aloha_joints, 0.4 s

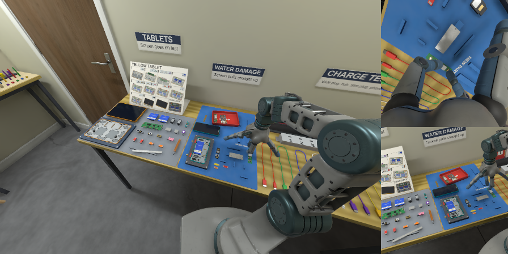R joints 68 -69 1 120 -1 60 26, 425 -148 57, 0 1 -100, 91 -42 -1, 17, tips 0 -18 158, 124 0 138, 0 18 157, -124 0 138. Torso joints 461. Base. Camera 21 160 633, 70 -2 -72, -3 -100 0
[1.185, -1.196, 0.011, 2.092, -0.011, 1.042, 0.458, 0.11, 0.000, -0.018, 0.158, 0.124, 0.000, 0.138, 0.000, 0.018, 0.157, -0.124, 0.000, 0.138, 0.461, 0.000, 0.000, 0.000]

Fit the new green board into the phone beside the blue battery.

[1.215, -1.187, 0.054, 2.125, 0.011, 0.968, 0.289, 0.11, 0.000, -0.019, 0.158, 0.124, 0.000, 0.138, 0.000, 0.018, 0.157, -0.124, 0.000, 0.138, 0.461, 0.000, 0.000, 0.000]
